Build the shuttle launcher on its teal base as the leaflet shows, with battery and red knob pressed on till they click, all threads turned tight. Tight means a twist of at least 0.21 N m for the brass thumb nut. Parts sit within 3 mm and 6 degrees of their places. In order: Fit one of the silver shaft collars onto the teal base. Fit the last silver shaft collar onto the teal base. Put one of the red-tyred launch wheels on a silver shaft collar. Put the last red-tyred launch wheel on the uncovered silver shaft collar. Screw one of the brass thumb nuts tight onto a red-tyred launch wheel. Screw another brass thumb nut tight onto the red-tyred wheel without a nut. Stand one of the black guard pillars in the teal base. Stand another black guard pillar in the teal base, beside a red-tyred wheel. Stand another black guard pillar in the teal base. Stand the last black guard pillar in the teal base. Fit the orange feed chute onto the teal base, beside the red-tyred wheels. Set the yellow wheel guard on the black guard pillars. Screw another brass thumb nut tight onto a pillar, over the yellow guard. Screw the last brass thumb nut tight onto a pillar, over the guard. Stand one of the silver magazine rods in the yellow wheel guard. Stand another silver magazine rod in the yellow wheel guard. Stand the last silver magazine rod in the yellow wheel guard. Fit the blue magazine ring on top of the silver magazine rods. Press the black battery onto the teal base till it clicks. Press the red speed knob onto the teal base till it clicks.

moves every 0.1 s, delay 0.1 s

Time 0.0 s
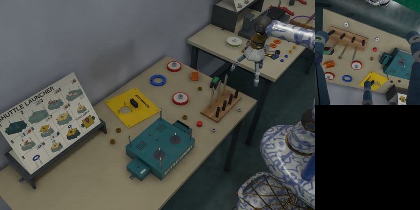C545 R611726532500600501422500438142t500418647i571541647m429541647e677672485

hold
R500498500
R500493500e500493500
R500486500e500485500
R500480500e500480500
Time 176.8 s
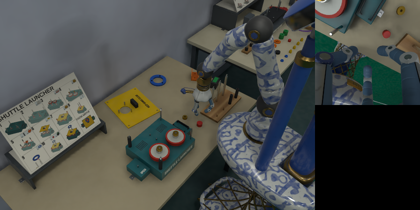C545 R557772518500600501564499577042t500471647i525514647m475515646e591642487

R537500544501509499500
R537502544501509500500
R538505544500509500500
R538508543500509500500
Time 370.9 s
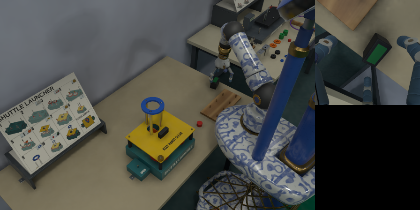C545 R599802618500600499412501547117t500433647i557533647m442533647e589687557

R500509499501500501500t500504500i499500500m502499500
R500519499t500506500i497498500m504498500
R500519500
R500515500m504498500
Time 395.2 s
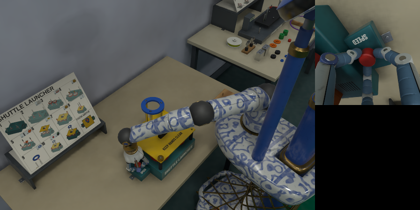C545 R478807458512598513403510520027t500479646i517510646m479511646e543709448

R500500500t500512495i485491493m516492493
Rt500513494i484491492m517491491
hold
hold
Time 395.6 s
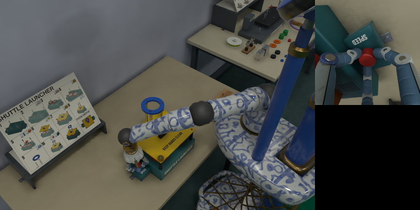C545 R478807458512598513403510520026t500480646i517510646m480511646e543709448

R500500500
hold
Rt500511495i486492493m515492493
R500501500t500512495i485492493
R500502500i485492492m516491492
R500504500t500513494i484491491
R500506500t500515493i481490490m519489490
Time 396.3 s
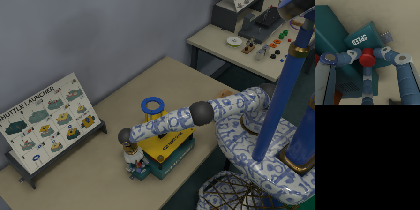C545 R478807458512598513403510520026t500480646i517510646m480511646e543709448

R500508500t500517492i480489488m521488488
R500509500i479489488m522488488
R500509500
Ri479488488m522489489
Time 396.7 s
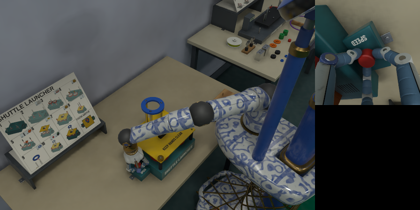C545 R477808458512598513403509520025t500480646i516509645m479511645e542710448

R501504500
R501500500
R500498500
R500497500
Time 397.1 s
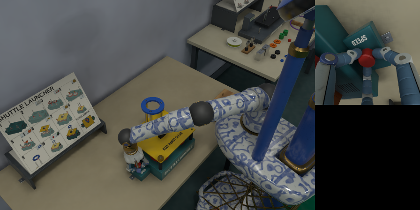C545 R478807458512598513403510520026t500480646i517509645m479511645e543709448

R500497500t500513494i483491491m517491492
Rt500514494i482490490m517490492
Rt500516493i480489488m520489490
Rt500517491i478487486m522488488
Rt500515493i481489489m519489490
Rt500506497i492495496m508495496
R500499500t500499500i501500500m499500500
Rt500499500i501501500m499501500
R500498500t500499500i501501500m499501500
R500498500t500498500i501501500m499501500
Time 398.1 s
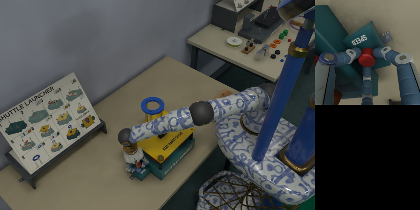C545 R477807458512598513403510520030t500478646i518510646m478512646e543709448

R500498500t500495500i504502500m497502500
R499494499t500494500i506504500m496503500
R498488497
R497477496499500501500t500498500m499501500
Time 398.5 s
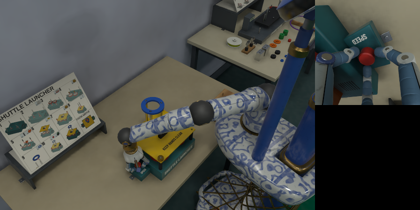C545 R477806457512598513403510520037t500473647i521512646m475514646e543708448

R496464495498500502500m501500500
R496454493497500502500
R496449490497500502500
R496451487497500503500e511475497
